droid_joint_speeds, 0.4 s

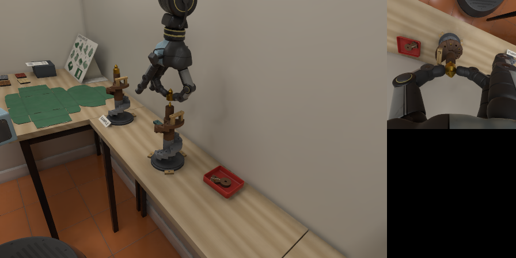R joints 52 22 19 112 -7 49 -119, 533 -331 255, 0 4 -100, -1 100 4, 21, tips 0 -25 158, 30 105 172, 0 19 160, -30 99 175. Torso joints 523. Camera -22 -760 550, 74 44 -50, 55 -83 9

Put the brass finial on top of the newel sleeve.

[0.02, 0.02, 0.01, 0.02, 0.03, -0.04, -0.04, 0.96, 0.000, 0.000, 0.000, 0.000, 0.000, 0.000, 0.000, -0.003, -0.002, 0.000, -0.005, 0.000, 0.000]
